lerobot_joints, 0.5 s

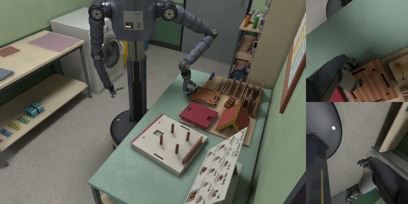R joints -6 13 -98 24 -83 32 -104, -157 -172 558, -63 68 -39, -27 -65 -71, 96, tips 15 -12 123, 21 106 124, 4 106 125, -13 107 122, -28 104 102. L joints -5 66 -43 118 26 -75 -57, 289 424 859, 28 77 -58, 20 54 82, 30, tips 15 -24 124, 24 -69 125, 6 -70 125, -10 -40 66, -21 -39 59. Torso joints 844. Base. Camera 1607 81 1821, -78 3 -62, 2 100 1
{"right_j1.pos": -6.4, "right_j2.pos": 12.7, "right_j3.pos": -97.9, "right_j4.pos": 23.6, "right_j5.pos": -83.1, "right_j6.pos": 31.9, "right_j7.pos": -103.7, "right_grip.pos": 100, "right_thumb_x.pos": 15.0, "right_thumb_y.pos": -12.0, "right_thumb_z.pos": 123.1, "right_index_x.pos": 21.1, "right_index_y.pos": 105.7, "right_index_z.pos": 124.2, "right_middle_x.pos": 4.0, "right_middle_y.pos": 106.3, "right_middle_z.pos": 125.3, "right_ring_x.pos": -12.5, "right_ring_y.pos": 106.7, "right_ring_z.pos": 121.6, "right_little_x.pos": -28.2, "right_little_y.pos": 104.4, "right_little_z.pos": 102.2, "left_j1.pos": -4.8, "left_j2.pos": 66.0, "left_j3.pos": -42.8, "left_j4.pos": 118.1, "left_j5.pos": 25.6, "left_j6.pos": -74.9, "left_j7.pos": -56.9, "left_grip.pos": 31, "left_thumb_x.pos": 15.0, "left_thumb_y.pos": -24.2, "left_thumb_z.pos": 124.1, "left_index_x.pos": 23.9, "left_index_y.pos": -69.1, "left_index_z.pos": 125.1, "left_middle_x.pos": 6.2, "left_middle_y.pos": -69.7, "left_middle_z.pos": 124.8, "left_ring_x.pos": -9.7, "left_ring_y.pos": -39.9, "left_ring_z.pos": 66.4, "left_little_x.pos": -21.1, "left_little_y.pos": -38.7, "left_little_z.pos": 59.4, "t1.pos": 844.1, "forward.pos": 0.0, "left.pos": 0.0, "turn_left.pos": 0.0}

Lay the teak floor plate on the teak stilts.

{"right_j1.pos": -6.5, "right_j2.pos": 12.7, "right_j3.pos": -97.9, "right_j4.pos": 23.6, "right_j5.pos": -83.1, "right_j6.pos": 31.9, "right_j7.pos": -103.8, "right_grip.pos": 100, "right_thumb_x.pos": 14.9, "right_thumb_y.pos": -12.0, "right_thumb_z.pos": 123.1, "right_index_x.pos": 21.1, "right_index_y.pos": 105.6, "right_index_z.pos": 124.3, "right_middle_x.pos": 3.9, "right_middle_y.pos": 106.3, "right_middle_z.pos": 125.3, "right_ring_x.pos": -12.6, "right_ring_y.pos": 106.7, "right_ring_z.pos": 121.6, "right_little_x.pos": -28.2, "right_little_y.pos": 104.3, "right_little_z.pos": 102.2, "left_j1.pos": -3.3, "left_j2.pos": 57.4, "left_j3.pos": -49.2, "left_j4.pos": 118.8, "left_j5.pos": 4.5, "left_j6.pos": -91.6, "left_j7.pos": -51.7, "left_grip.pos": 32, "left_thumb_x.pos": 15.2, "left_thumb_y.pos": -23.8, "left_thumb_z.pos": 124.2, "left_index_x.pos": 23.8, "left_index_y.pos": -69.2, "left_index_z.pos": 125.0, "left_middle_x.pos": 6.2, "left_middle_y.pos": -69.4, "left_middle_z.pos": 125.0, "left_ring_x.pos": -9.8, "left_ring_y.pos": -40.0, "left_ring_z.pos": 66.0, "left_little_x.pos": -21.6, "left_little_y.pos": -38.7, "left_little_z.pos": 59.4, "t1.pos": 844.1, "forward.pos": 0.0, "left.pos": 0.0, "turn_left.pos": 0.0}
